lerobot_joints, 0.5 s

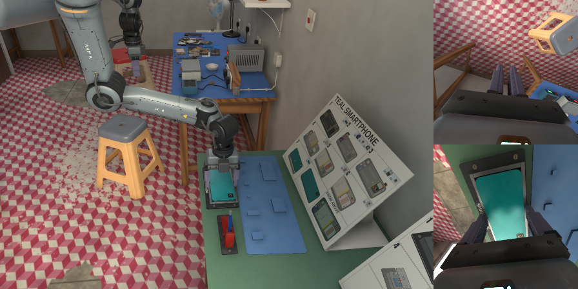R joints 5 -10 54 84 45 -76 43, 254 -500 23, 0 1 -100, 64 -77 0, 81. L joints 74 18 -102 85 -72 -13 119, 455 70 191, -1 0 -100, 62 79 -1, 15. Torso joints 643. Base. Camera -405 -906 721, 68 44 -58, 56 -83 3
{"right_j1.pos": 5.4, "right_j2.pos": -9.6, "right_j3.pos": 53.7, "right_j4.pos": 84.4, "right_j5.pos": 44.5, "right_j6.pos": -76.1, "right_j7.pos": 42.9, "right_grip.pos": 86, "left_j1.pos": 74.1, "left_j2.pos": 17.9, "left_j3.pos": -101.8, "left_j4.pos": 85.0, "left_j5.pos": -72.1, "left_j6.pos": -13.2, "left_j7.pos": 118.5, "left_grip.pos": 16, "t1.pos": 642.7, "forward.pos": 0.0, "left.pos": 0.0, "turn_left.pos": 0.0}

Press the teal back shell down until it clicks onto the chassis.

{"right_j1.pos": 3.9, "right_j2.pos": -9.1, "right_j3.pos": 51.3, "right_j4.pos": 86.6, "right_j5.pos": 46.7, "right_j6.pos": -78.4, "right_j7.pos": 42.8, "right_grip.pos": 86, "left_j1.pos": 74.1, "left_j2.pos": 17.9, "left_j3.pos": -101.8, "left_j4.pos": 85.0, "left_j5.pos": -72.1, "left_j6.pos": -13.2, "left_j7.pos": 118.5, "left_grip.pos": 16, "t1.pos": 642.7, "forward.pos": 0.0, "left.pos": 0.0, "turn_left.pos": 0.0}
